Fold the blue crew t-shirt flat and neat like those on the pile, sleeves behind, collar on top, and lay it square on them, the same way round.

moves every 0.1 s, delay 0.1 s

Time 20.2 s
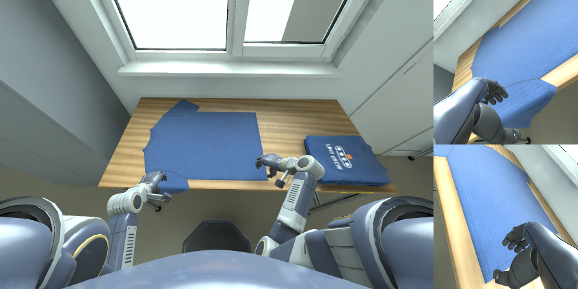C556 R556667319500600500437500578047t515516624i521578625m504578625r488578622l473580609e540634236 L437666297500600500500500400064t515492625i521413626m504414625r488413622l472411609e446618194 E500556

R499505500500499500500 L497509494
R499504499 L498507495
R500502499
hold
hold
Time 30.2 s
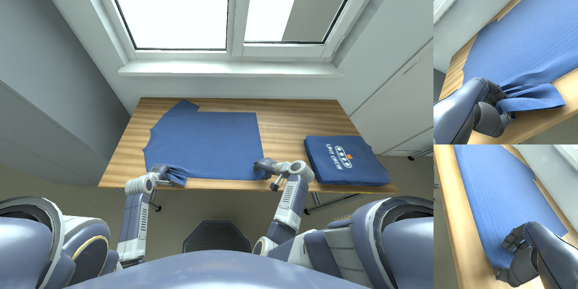C556 R556678320500600500436500577033t515522624i521571626m504571625r488569622l473571609e538633236 L436679315500600500500500400002t517454617i521439622m504435622r488431622l472429609e446629212 E500556

R499502501t500504500i500494500m500496501r500494500l500495500 L501501499t501488495i499513496m500507499r500507500l500507500
R499502501t500505500i500494500m500496501r500494500l500495500 L501502499t501486494i499514496m500507499r500507500l500507500
R499502502t500505500i500493500m500495500r500494500l500495500 L500502499i500515496m500507499
R499502502t500505500i500493500m500494500r500494500l500495500 Lt502484493i500516495m500507498r500504500l500504500
R499502501t500505500i500492499m500494500r500494500l500495500 L500502499t502483492i500517494m500508498r500503500l500503500
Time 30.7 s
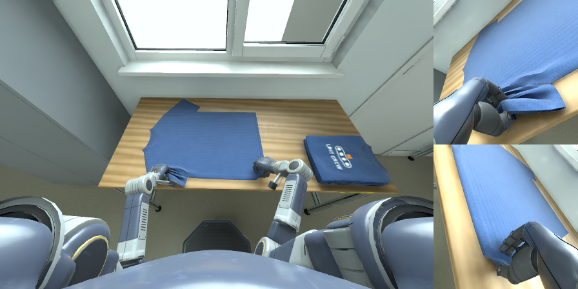C556 R554678321500600500436499577020t515529625i521563626m504564625r488560622l472563609e540634236 L436679315500600500500500400000t517454619i521441624m504441623r488441622l472439609e446629212 E500556

R499503501t500505500i500492499m500495500r500494500l500495500 Lt501482491r500503500l501503500
R499503501t500505500i500493500m500494500r500494500l500495500 Lt501481490i498518493m501508497r500503500l501503500
R499502501t500505500i500494500m500495500r500494499l500495500 L501502499i498519493m501508497r500503500l500503500
R499502502t500506500i500493499m500495500r500494499l500495500
R499502501t499506500i500492499m500494500l500495500 L500501499t501480490m500508497
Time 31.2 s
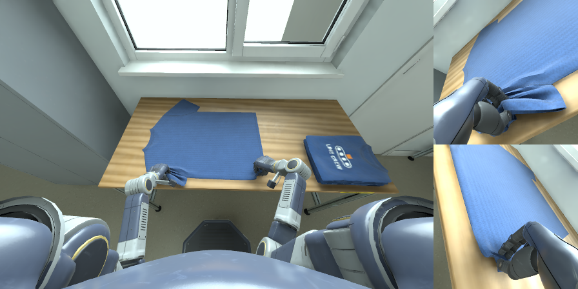C556 R553678322500600500436499577004t516536625i521554626m504555626r487550622l472555609e541634236 L436678315500600500500500400000t518454619i522441625m504444624r488446622l472444610e446629212 E500556

R500502500t499507500m500494500l501495500 Lt501479489i497519492r500502500l500501500
R500503500m500494499r500499500 Lt501478489i497520492m500508497l500502500
Rt500510497i499495498m501497499 L500502499m501508497
R501503499t502525490i498488495m501494496l500499500 L500502499t502478489r500501500
R501502499t504538482i498482491m501490494 Lt501477488i497522491m501508496r500502500l501501500
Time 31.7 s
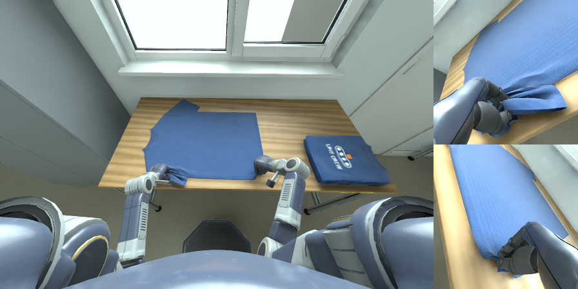C556 R553678323500600500436500577000t515536626i520549625m504551626r487547621l473549609e542634236 L436678315500600500500500400000t519454620i523441626m505447624r488448622l472446609e446629213 E500556

Rt505543478i498479490m501489494
Ll500501500
Lr500501500l500501500
Lm500508497
hold
Rm501488494 Lt500476487l500501500
Lm500507496r500501500
